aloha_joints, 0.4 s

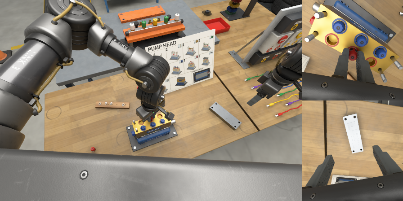R joints 109 59 -123 115 -70 1 100, 440 -416 253, 1 0 -100, -69 72 -1, 76. L joints 90 -3 -116 112 -66 -10 -114, 365 18 161, 1 0 -100, -68 73 0, 16. Torso joints 873. Base. Head 3 60. Camera 115 3 752, 50 2 -87, 5 -100 0
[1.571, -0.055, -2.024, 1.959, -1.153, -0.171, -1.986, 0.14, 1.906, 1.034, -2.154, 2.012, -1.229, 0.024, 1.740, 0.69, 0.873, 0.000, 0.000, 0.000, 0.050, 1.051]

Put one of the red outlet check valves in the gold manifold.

[1.539, -0.055, -2.045, 1.925, -1.135, -0.190, -2.019, 0.00, 1.906, 1.032, -2.154, 2.006, -1.229, 0.028, 1.737, 0.69, 0.872, 0.000, 0.000, 0.000, 0.049, 1.051]
